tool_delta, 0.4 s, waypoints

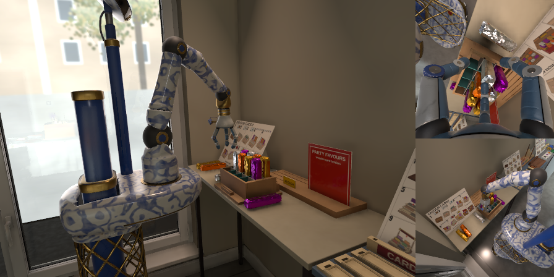R 77 252 1197, 2 100 1, 94 -2 35, 63, tips 0 -39 147, 34 20 147, -34 20 147. Base. Camera 449, -1 18 98, 100 5 0

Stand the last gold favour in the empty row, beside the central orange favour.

R654468557501501506499t500500500i500500500m500500500 B500500500
